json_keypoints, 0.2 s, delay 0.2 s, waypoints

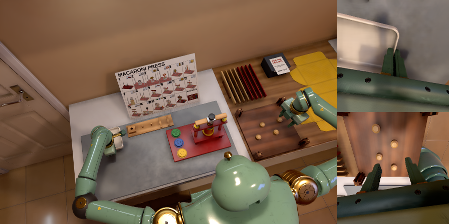R 385 -407 182, 0 0 -100, -97 -23 0, 50. L 509 434 72, 0 0 -100, -100 0 0, 2. Base. Camera 75 193 1240, 43 -6 -90, -26 -96 -5
{"right": {"points": [385.2, -407.5, 301.9, 419.5, -399.2, 182.0, 350.9, -415.2, 181.9]}, "left": {"points": [508.4, 433.9, 191.5, 497.5, 433.6, 71.5, 519.7, 433.6, 71.6]}, "base": [0.0, 0.0, 0.000]}

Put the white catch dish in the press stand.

{"right": {"points": [385.7, -408.3, 301.9, 419.5, -399.7, 181.8, 350.8, -415.1, 182.0]}, "left": {"points": [483.5, 418.2, 231.0, 473.3, 417.7, 111.0, 493.6, 417.8, 111.0]}, "base": [0.1, 0.3, 0.000]}
